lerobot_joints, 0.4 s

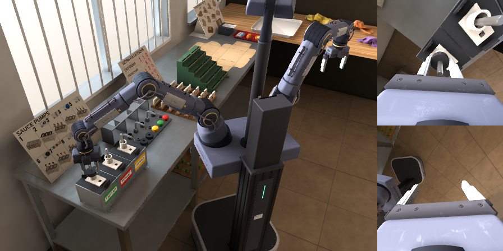R joints 42 -6 -20 87 -11 80 -62, 181 -566 377, 0 0 -100, 0 -100 0, 110. L joints 95 33 -3 63 5 64 -107, 1 750 175, 0 0 -100, -14 -99 0, 44. Torso joints 579. Base. Camera -1102 655 1232, 75 -24 -62, -30 -95 0
{"right_j1.pos": 41.8, "right_j2.pos": -5.5, "right_j3.pos": -19.9, "right_j4.pos": 87.4, "right_j5.pos": -11.4, "right_j6.pos": 80.2, "right_j7.pos": -61.7, "right_grip.pos": 100, "left_j1.pos": 95.1, "left_j2.pos": 33.0, "left_j3.pos": -3.1, "left_j4.pos": 62.9, "left_j5.pos": 4.6, "left_j6.pos": 64.0, "left_j7.pos": -107.0, "left_grip.pos": 40, "t1.pos": 579.2, "forward.pos": 0.0, "left.pos": 0.0, "turn_left.pos": 0.0}

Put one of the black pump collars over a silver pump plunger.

{"right_j1.pos": 41.8, "right_j2.pos": -5.6, "right_j3.pos": -19.9, "right_j4.pos": 87.4, "right_j5.pos": -11.4, "right_j6.pos": 80.2, "right_j7.pos": -61.7, "right_grip.pos": 100, "left_j1.pos": 99.1, "left_j2.pos": 33.3, "left_j3.pos": 3.7, "left_j4.pos": 62.8, "left_j5.pos": 0.1, "left_j6.pos": 63.8, "left_j7.pos": -139.8, "left_grip.pos": 50, "t1.pos": 579.0, "forward.pos": 0.0, "left.pos": 0.0, "turn_left.pos": 0.0}
